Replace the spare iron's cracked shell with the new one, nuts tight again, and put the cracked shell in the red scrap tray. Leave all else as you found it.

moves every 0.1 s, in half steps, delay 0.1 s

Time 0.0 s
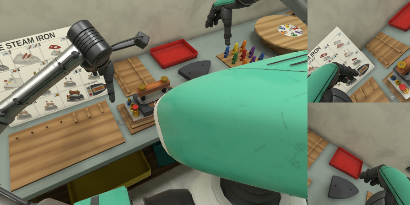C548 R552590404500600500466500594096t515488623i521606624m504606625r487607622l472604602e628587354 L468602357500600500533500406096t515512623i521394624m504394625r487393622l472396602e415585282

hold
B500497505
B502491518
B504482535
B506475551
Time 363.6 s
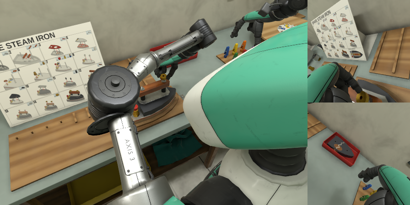C548 R582605413500600500453499588096t515488623i524606624m506606625r490540566l479539559e661589350 L509626392495600501596505472009t515470624i515436625m507455563r490458556l478459551e481575319

L502514501
hold
hold
hold
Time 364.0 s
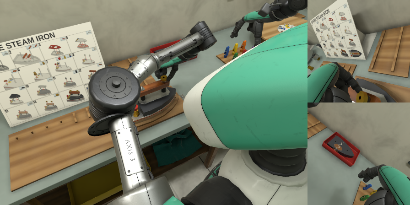C548 R582606413500600500453500588096t515488623i524606624m506606625r490540566l479539559e661589350 L509628393495600501596505472009t515470624i515436625m507455563r490458556l478459551e481576319

hold
L498500499
L498500499500508500500
L498500499500544500500
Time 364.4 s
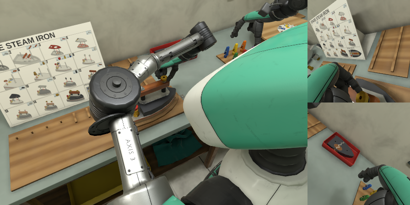C548 R582605413500600500453500588096t515488623i524606624m506606625r490540566l479539559e661589350 L509628393495600501595505470009t515470624i515437625m507455563r490458556l478459551e481576319

L496500499500584500500e414510460
L494498498501608498500
L494498498501614498500
L496498499502614501500t499484495r500499499l500499500e412522436
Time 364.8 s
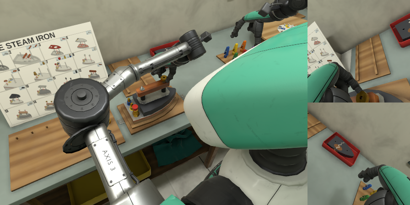C548 R582605413500600500453500588096t515488623i524606624m506606625r490540566l479539559e661589350 L509628392497600503555504417009t517470624i515437625m507455563r490458556l478459551e463578309

L496500499502612501500
L496500499501610498500e442530448
L497500497501606498500
L496500499501602498500t498485496i503516495
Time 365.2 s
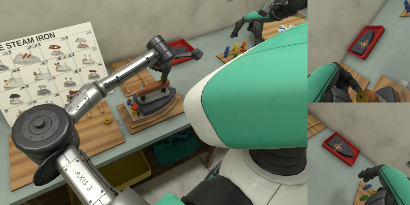C548 R582606413500600500453500588096t515488623i524606624m506606625r490540566l479539559e661589350 L509628392500600504482504402009t516469624i515436625m507455563r490457556l478458551e451584299

L496500499501600498500
L494500498501600498500
L496502499501602498500
L496502499501606498500t498488496e549524553
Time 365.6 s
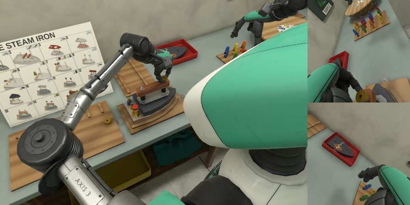C548 R582605413500600500453500588096t515488623i524606624m506606625r490540566l479539559e661589350 L509628393503600503417505445008t515468624i516435626m507455563r490457556l478458551e453595303

L496502499498610499500
L498500499498596499500t500493498i502511497
L499502497499556497500t501499500i500503500
Lt502501500i500499500
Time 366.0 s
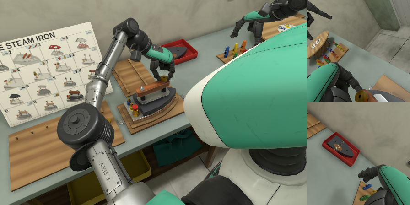C548 R582606414500600500453500588096t515488623i524606624m506606625r490540566l479539559e661589350 L509628393505600501400505494009t514469624i516434626m507455563r490457556l478458551e467595314

Lt502501500i500499500
Lt501502500i500499499
Lt500503500i500499499
Lt500506500i500497499m500501503r500501502l500501502
